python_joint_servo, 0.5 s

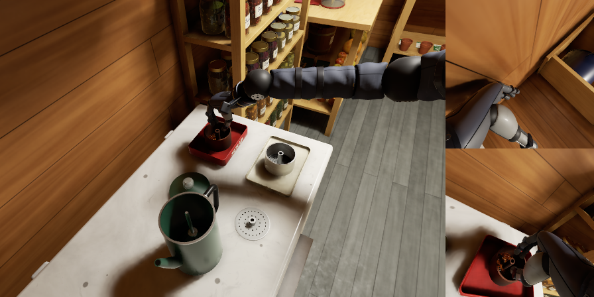R joints 37 39 -42 72 26 -48 43, 665 -351 87, 11 3 -99, 97 -24 10, 24, tips 15 27 124, 24 66 126, 6 66 125, -10 41 65, -21 39 59. L joints -23 21 28 132 70 -14 47, 456 344 410, 76 -63 12, -59 -76 -26, 96, tips 15 12 123, 21 -106 124, 4 -106 125, -13 -107 122, -28 -104 102. Torso joints 863. Camera 335 173 649, 36 -58 -74, -88 -47 -6
right.servo_j([0.642, 0.683, -0.735, 1.253, 0.453, -0.835, 0.753])
right.gripper.move(0.024)
right.move_thumb(0.015, 0.027, 0.124)
right.move_index(0.024, 0.066, 0.126)
right.move_middle(0.006, 0.066, 0.125)
right.move_ring(-0.010, 0.041, 0.065)
right.move_little(-0.021, 0.039, 0.059)
left.servo_j([-0.409, 0.358, 0.495, 2.310, 1.221, -0.237, 0.815])
left.gripper.move(0.096)
left.move_thumb(0.015, 0.012, 0.123)
left.move_index(0.021, -0.106, 0.124)
left.move_middle(0.004, -0.106, 0.125)
left.move_ring(-0.013, -0.107, 0.122)
left.move_little(-0.028, -0.104, 0.102)
torso.move(0.863)

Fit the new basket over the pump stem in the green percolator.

right.servo_j([0.359, 0.933, -0.658, 1.763, 0.355, -0.989, 1.030])
right.move_index(0.023, 0.067, 0.126)
right.move_ring(-0.010, 0.041, 0.066)
right.move_little(-0.021, 0.040, 0.060)
left.servo_j([-0.409, 0.360, 0.493, 2.307, 1.223, -0.234, 0.813])
